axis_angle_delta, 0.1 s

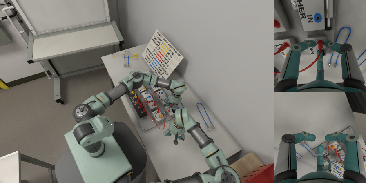R 427 -99 160, 0 0 -100, -17 99 0, 29, tips 0 -22 132, 20 11 132, -19 11 132. L 614 83 57, 0 1 -100, 97 25 0, 28, tips 0 22 146, 19 -11 146, -19 -11 146. Base. Camera 70 -219 1044, 33 46 -82, 81 -58 0

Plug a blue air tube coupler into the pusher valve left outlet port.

right position: 0.0 0.0 0.0; thumb: 0.0 0.0 -0.1; index: 0.0 0.0 0.0; middle: 0.0 0.0 0.0
left position: 0.0 0.0 0.7; gripper: 2.8; thumb: 0.0 0.0 0.0; index: 0.0 0.0 0.0; middle: 0.0 0.0 0.0
base: 0.0 0.0 0.0
